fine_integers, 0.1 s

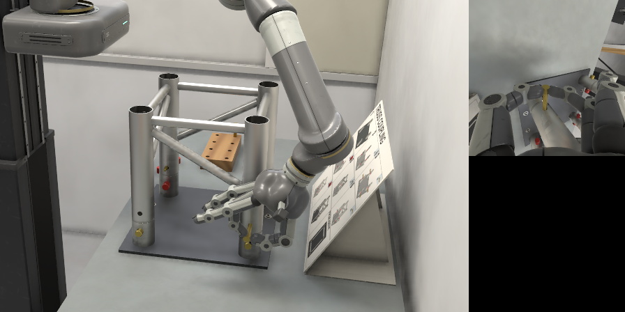R 516 -242 94, -50 4 -86, -86 1 50, 7, tips 0 -18 158, 30 105 172, 0 12 161, -30 95 176. Base. Camera 629 -1359 775, -12 91 -41, 99 15 4
51595,-24237,9434,19216,-19587,-5625,724,0,-1824,15784,3034,10532,17204,0,1230,16063,-3034,9513,17591,0,0,0

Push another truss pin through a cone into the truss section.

51543,-23913,9442,19217,-19580,-5636,0,0,-373,14898,3034,10790,17022,0,-971,14566,-3034,9490,17600,1,2,1
